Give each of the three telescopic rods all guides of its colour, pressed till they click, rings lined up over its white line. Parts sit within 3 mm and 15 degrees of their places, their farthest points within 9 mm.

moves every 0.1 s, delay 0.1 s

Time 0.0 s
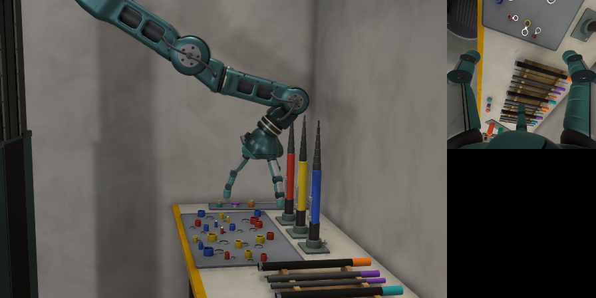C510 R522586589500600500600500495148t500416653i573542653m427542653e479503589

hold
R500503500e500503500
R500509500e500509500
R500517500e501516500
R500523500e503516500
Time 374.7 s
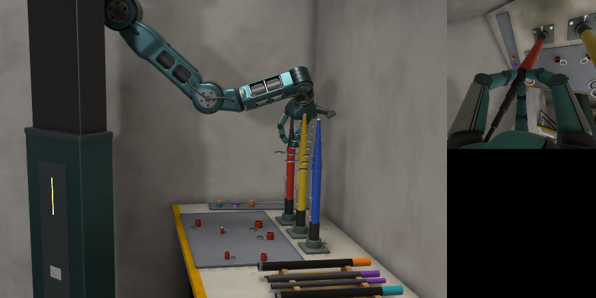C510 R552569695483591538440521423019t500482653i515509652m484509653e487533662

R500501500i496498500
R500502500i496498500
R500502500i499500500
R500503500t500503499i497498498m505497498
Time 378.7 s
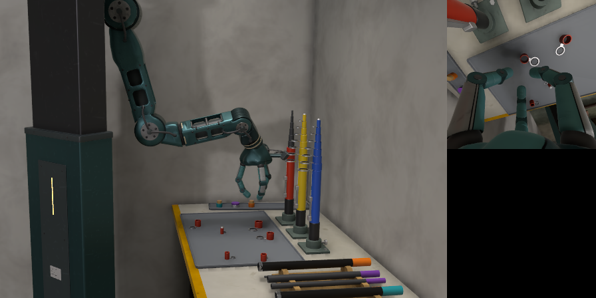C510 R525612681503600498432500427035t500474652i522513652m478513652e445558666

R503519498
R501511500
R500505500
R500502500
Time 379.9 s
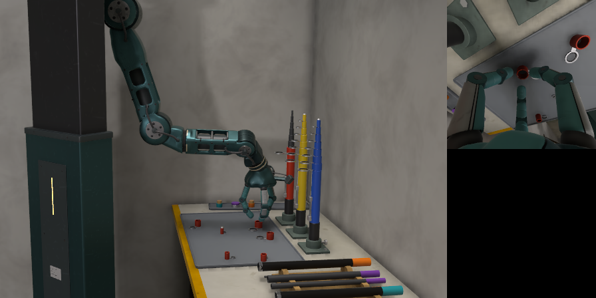C510 R527627679500600500425500433035t500474652i522513652m478513652e449557665

R500510500
Rt500504500i496498500m503498500
Rt500504500m503498500
Rt500501500i499500500m501499500
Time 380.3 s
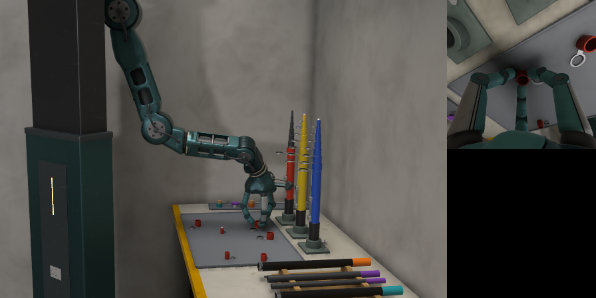C510 R527630679500600500425500434026t500479652i518510652m481511652e450557666

Rt500503499i495497498m504498498
Rt500504498i492495496m507496497
R500494500t500507497i490494495m510494496
R500484500499498499500t500507497i490494495m509495496
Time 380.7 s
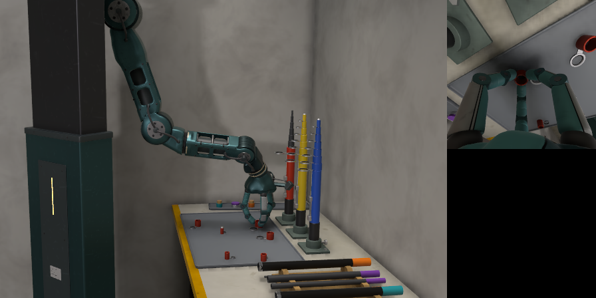C510 R527630679500600500425500434020t500481651i515509651m483510651e449557666

R499471497498491495500i491495496
R498461495496483490500
R498458493493473485500
R498460492489464481500
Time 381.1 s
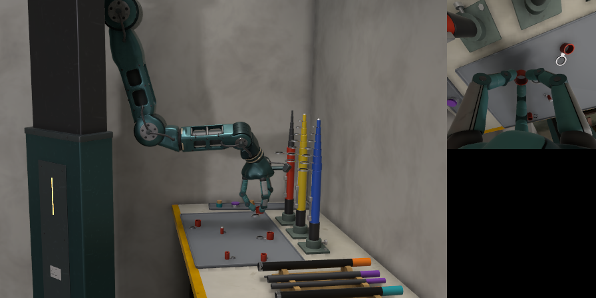C510 R527616677511599497438504421019t500482651i515509651m484509651e444558665

R499465494486459481500
R501469497483458482500
R503473500480459483500
R503476501478460484500
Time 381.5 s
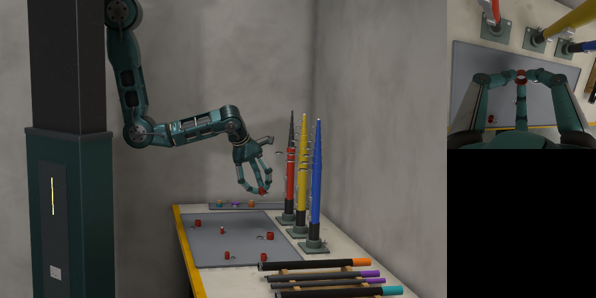C510 R527601675543590491495493400019t500482651i515509651m484509651e437559665

R503477503477461485500
R504477504476461486500
R505478504476461486500
R505477503476461486500
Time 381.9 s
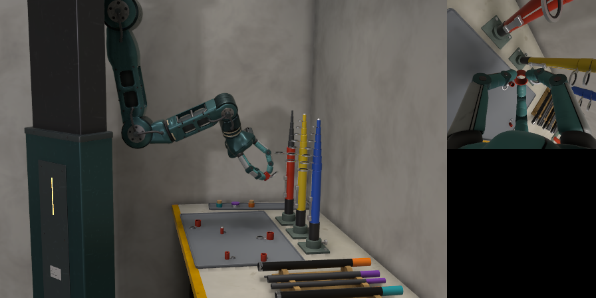C510 R529590676567574495544456422019t500482651i515509651m484509651e436560665

R506477503476462486500
R507477503475462486500
R507476504475461486500
R507476504475462487500
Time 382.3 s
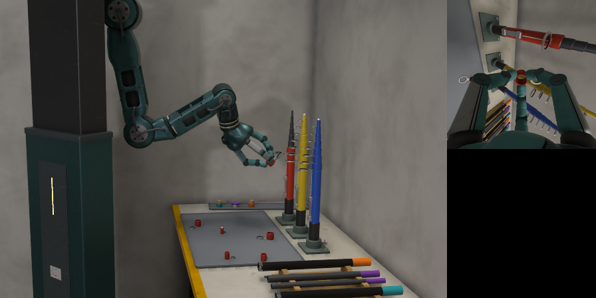C510 R532580678579560514561425477019t500482651i515509651m484509651e437559665

R507475503475462488500
R508475503474462488500
R509474503474462489500
R508474504474462490500
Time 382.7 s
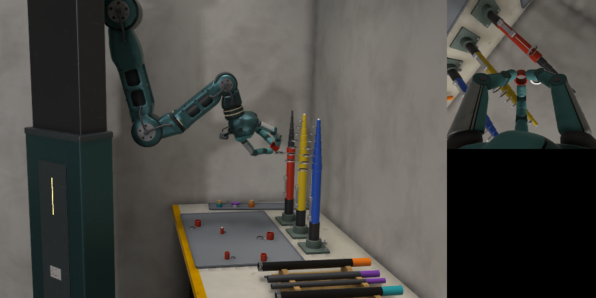C510 R535569680575555537541418539019t500482651i515509651m484509651e443558665

R508473505474462491500
R508472505474461492500
R509472506473462493500
R509472506473462494500
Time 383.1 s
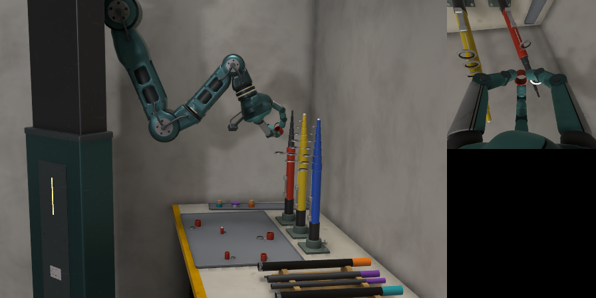C510 R539557682556564552496439579019t500482651i515509651m484509651e455555665

R509472507473461496500
R509473508473461497500
R510473511473461499500
R511474512472461500500
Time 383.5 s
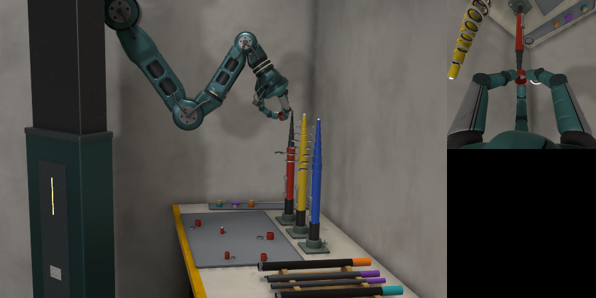C510 R542545685530583547445475579019t500482651i515509651m484509651e472546668

R513476515472461501500
R515481518473461503500
R517487521474462504500
R517494522476465503500m509494496
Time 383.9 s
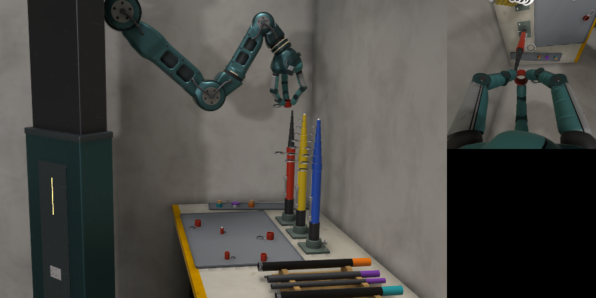C510 R548536691506598520408498540019t500482651i515509651m484509651e487533677

R511502515484476502500
R505508507492488501500
R501507501
R500504499500499499500
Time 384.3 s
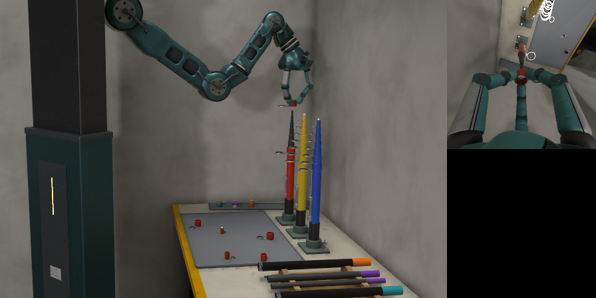C510 R552538697500600500401500510019t500482651i515509651m484509651e490527685

R500502499
hold
hold
hold
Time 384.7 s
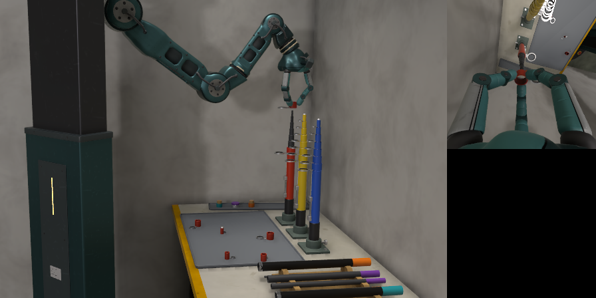C510 R552538696501600500400501510019t500482651i515509651m484509651e489528685

R499504500t500505498i493495496m507495496
R499509500t500503499i495496498m505496497
R499518500t500502500i497497499m504497498
R500526500t500501500i498497499m503497499
